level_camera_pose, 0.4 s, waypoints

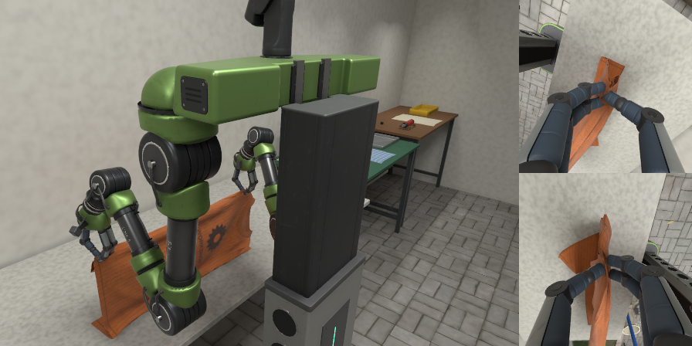R -38 601 1355, 3 100 -2, 87 -4 -49, 1, tips 0 -9 142, 12 9 144, -12 10 145. L -419 601 885, 3 100 -2, -95 4 30, 0, tips 0 6 141, 12 -8 144, -12 -7 144. Base. Camera 1670, 1 36 93, 100 -3 0
R491650589503600498587496451001t500500500i500500500m500500500 L395650471503600498405504530000t500500500i500500500m500500500 B500500500

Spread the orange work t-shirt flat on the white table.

R492654587504600496586494450000t500525485i500481491m500479490 L397654470504600497405505531000t500478486i500519490m500519490
